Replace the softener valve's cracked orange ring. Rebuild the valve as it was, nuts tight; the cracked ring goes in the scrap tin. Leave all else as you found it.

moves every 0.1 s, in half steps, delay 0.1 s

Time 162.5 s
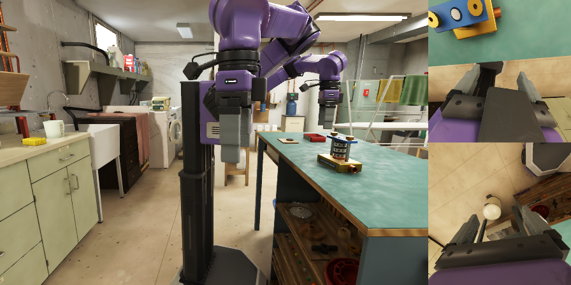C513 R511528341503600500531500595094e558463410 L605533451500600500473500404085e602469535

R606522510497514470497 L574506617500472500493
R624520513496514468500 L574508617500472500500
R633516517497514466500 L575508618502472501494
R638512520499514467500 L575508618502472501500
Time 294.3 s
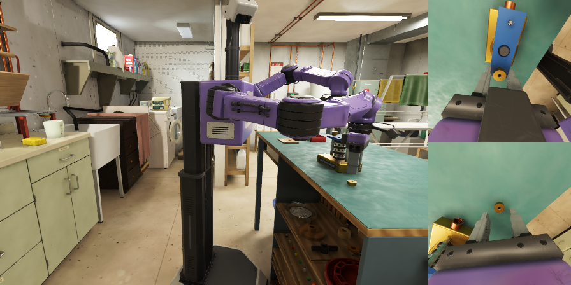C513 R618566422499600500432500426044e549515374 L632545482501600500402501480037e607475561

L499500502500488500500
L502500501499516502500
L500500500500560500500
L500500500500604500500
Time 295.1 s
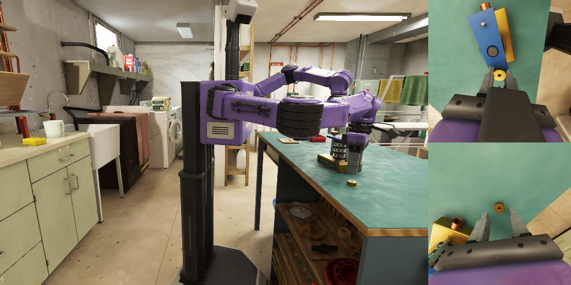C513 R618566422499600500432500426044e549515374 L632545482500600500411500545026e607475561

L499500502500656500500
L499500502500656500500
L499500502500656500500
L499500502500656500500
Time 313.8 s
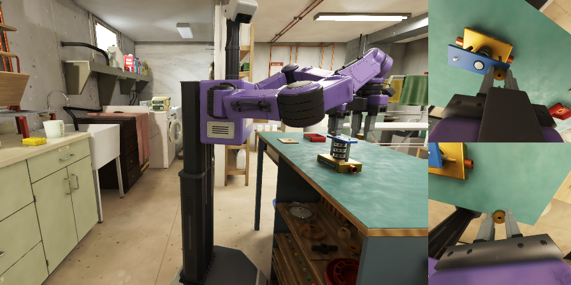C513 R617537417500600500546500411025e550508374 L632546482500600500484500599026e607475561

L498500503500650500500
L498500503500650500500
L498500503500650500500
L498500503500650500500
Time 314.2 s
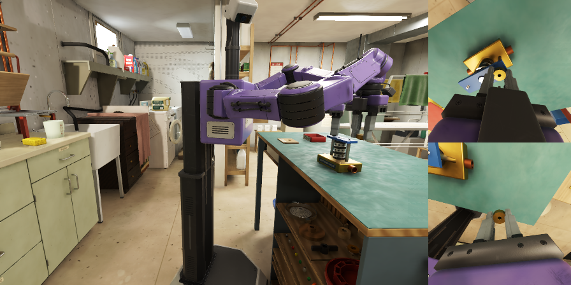C513 R617537417500600500546500411025e550508374 L632546481500600500564500576026e608476561

L499500504500650500500
L499500504500650500500
L499500504500652500500
L499500504500652500500
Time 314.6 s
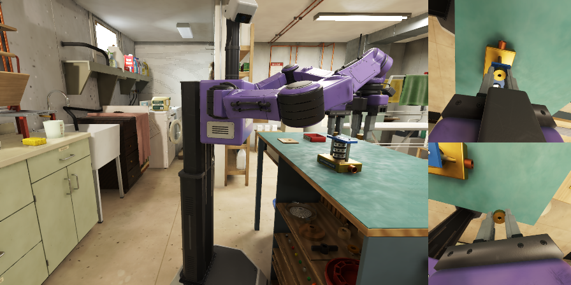C513 R617537417500600500546500411025e550508374 L632546481500600500600500502026e608476561

L500500503500650500500
L500500500500630500500
L497500498501602498500
L496500499501564498500
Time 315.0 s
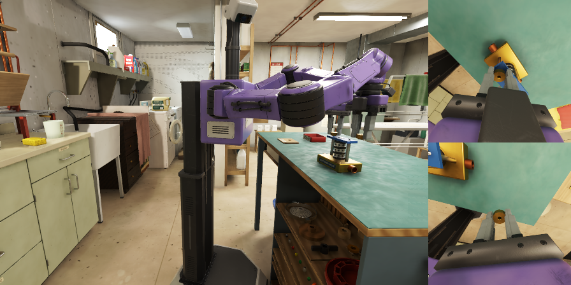C513 R617537418500600500546500411025e550508374 L632546482500600500569500428026e608476561

hold
L498500503500514500500
hold
hold
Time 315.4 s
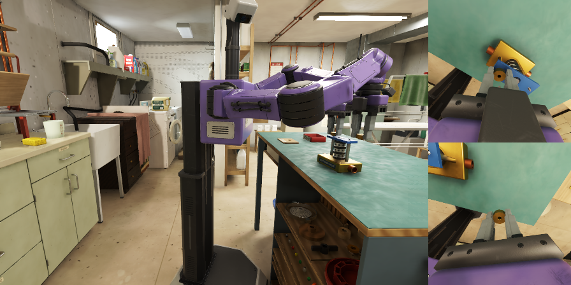C513 R617537417500600500546500411025e550508374 L632546482500600500547500412027e608476561

hold
hold
hold
R498498503
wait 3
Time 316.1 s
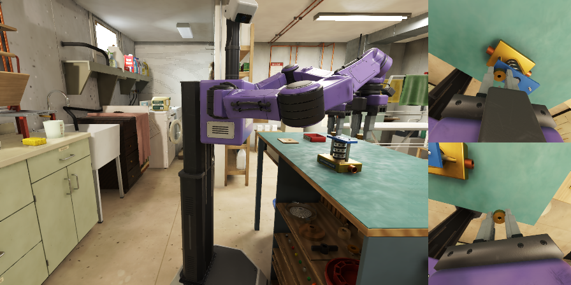C513 R617537418500600500546500411025e550508374 L632546482500600500546500411027e608476561

L499500502500528500500
L499500502500552500500
L497500500500552500500
hold
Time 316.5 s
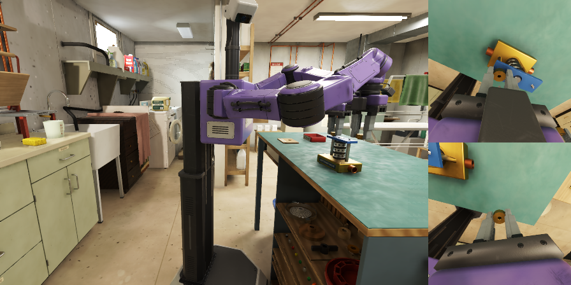C513 R617537418500600500546500411025e550508374 L632546482500600500532500405027e608476561

hold
hold
hold
L499500502500502500517
hold
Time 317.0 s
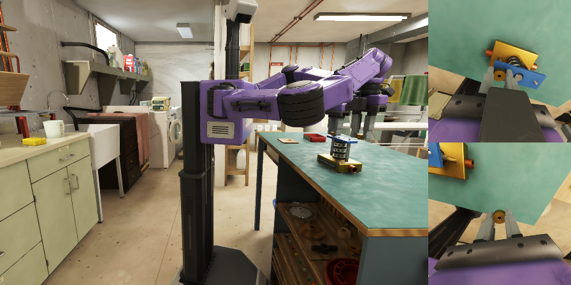C513 R617537418500600500546500411025e550508374 L632546482500600500523500403027e608476561

hold
hold
R500498503500498500500 L500496500
R508500516500490500500 L500484500
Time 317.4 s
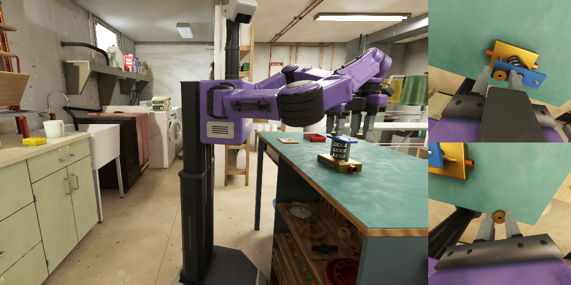C513 R617536418500600500546500411025e550508374 L632546482500600500522500402044e608476561

R516498536500478500500 L501468508500498500505
R530500571500458500500 L509458536500494500500
R542498602498442499500 L517454569500490500507
R552500623498430499500 L525460599500486500500
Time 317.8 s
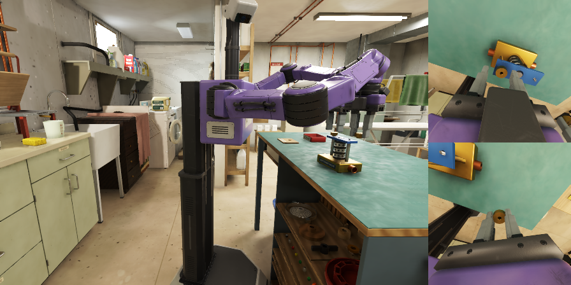C513 R620536424500600501558501419025e554508377 L632541484501600500524500403056e607474563

R556498631498426499500 L529468617500482500506
R555500633501424498500 L530476623502480501500
R552500626501426498500e569522609 L529478624502480501506
R543500605501438498500e555520599 L528478621502482501500
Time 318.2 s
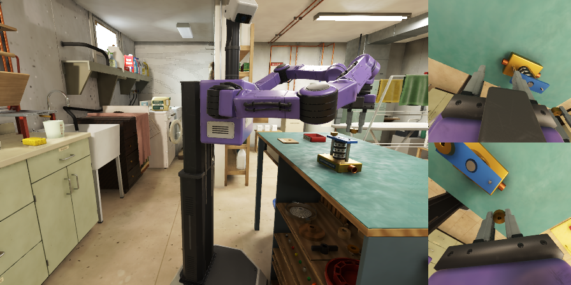C513 R629536446500600500587500450025e567509392 L637536503501600500533499406068e602473577

R533500578501454498500e539520580 L528480616500482500500
R519498546501474498500e522508548 L524484596502486501500
L516490570502488501500
R502500504500496500500 L509492539
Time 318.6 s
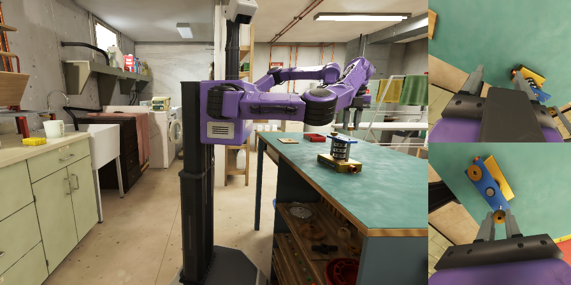C513 R634536459500600500596500473025e575512406 L642533522500600499542499409068e595476590

R500500497 L504496515503498500503
hold
L499500502500500500500
L499500502
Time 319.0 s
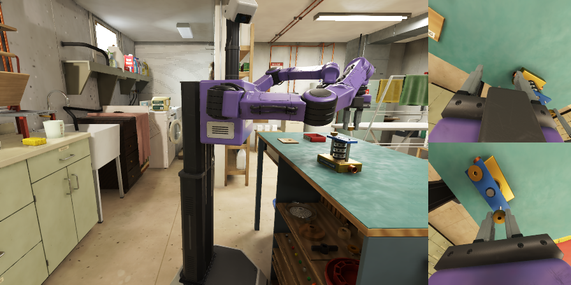C513 R634536459500600500597500474025e575512407 L642532525500600500544500410071e593476593

hold
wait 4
R501500498
hold
hold
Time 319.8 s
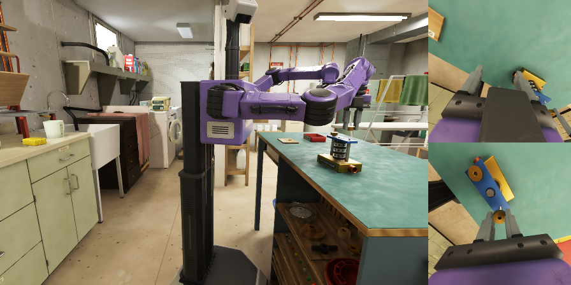C513 R634536459500600500597500474025e575512407 L642532525500600500544500410071e593477593

hold
hold
R500514497500486500500
R501528496500476500500
R501540496500476500500
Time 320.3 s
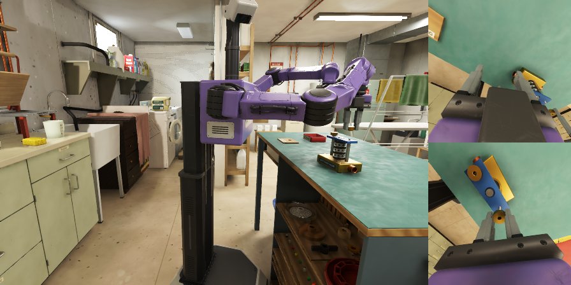C513 R634537458500600500597500476025e575512407 L642532525500600500544500410071e593477593

R501542498
R500536500500494500500
R500526500
R500514500
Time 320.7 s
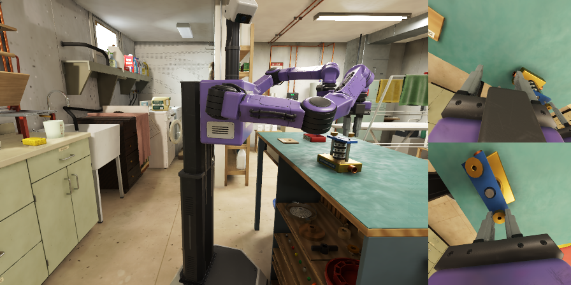C513 R635544458500600500599500486025e574518407 L642532525500600500544500410071e593477593

hold
R500502500
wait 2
R500502500500506500500
R500502500500520500500
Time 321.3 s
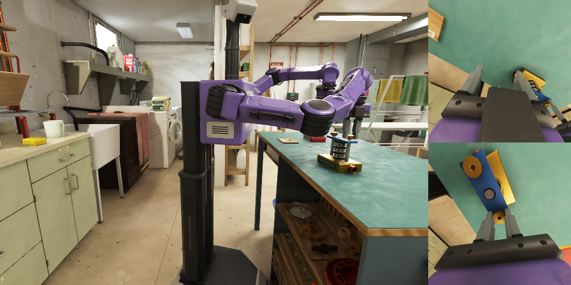C513 R634545458500600500599500486025e574520407 L642532525500600500544500410071e593477593

R500502500500562500500e499486492
R500502500500606500500
R500502500500638500500e496464482
R500502500500652500500
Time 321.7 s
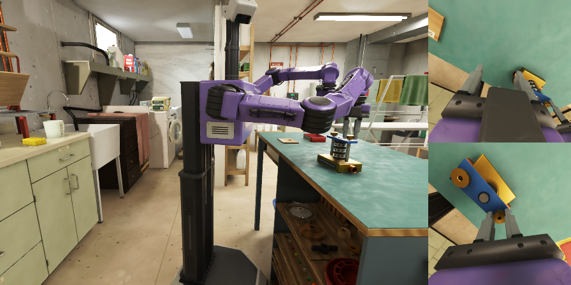C513 R634545458500600500587500451025e574517406 L642532525500600500544500410071e593477593

R500502500500656500500e496456482
R500502500500656500500
R500502500500656500500e492452487
R501502498500656500500
